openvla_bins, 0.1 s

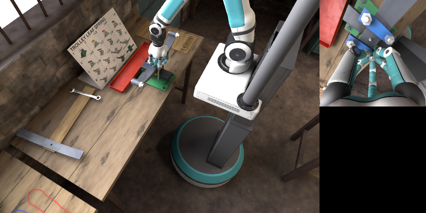R -7 -239 1219, 1 53 85, 73 58 -37, 13, tips 0 -16 145, 13 -4 144, 8 11 145, -9 12 145, -16 -5 146. Base. Camera 1923, 0 -53 -85

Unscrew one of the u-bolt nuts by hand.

128 128 128 128 128 128 20 128 127 128 130 128 128 128 129 128 128 129 128 126 128 128 128 128 128
